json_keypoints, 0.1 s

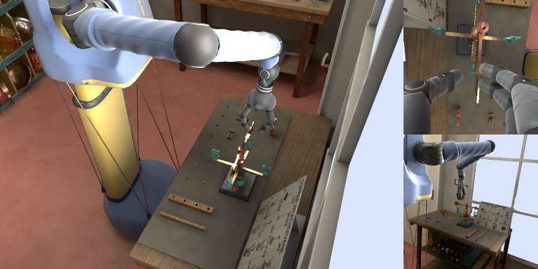R 710 -159 304, -9 -15 -98, -99 9 8, 28, tips 0 -26 176, 15 24 178, -15 25 178. Base. Camera 887 -1278 1413, -24 65 -72, 95 32 -3
{"arm": {"points": [721.5, -140.8, 422.1, 734.2, -160.7, 302.0, 686.7, -156.5, 305.8], "thumb": [0.0, -25.9, 176.3], "index": [15.2, 24.3, 178.0], "middle": [-15.2, 24.6, 178.0]}, "base": [0.0, 0.0, 0.000]}

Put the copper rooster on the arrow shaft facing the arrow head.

{"arm": {"points": [732.7, -89.3, 419.2, 746.0, -104.5, 298.5, 698.4, -100.5, 302.2], "thumb": [0.0, -25.2, 176.3], "index": [15.2, 24.4, 177.9], "middle": [-15.2, 24.4, 178.0]}, "base": [0.1, 0.1, 0.000]}
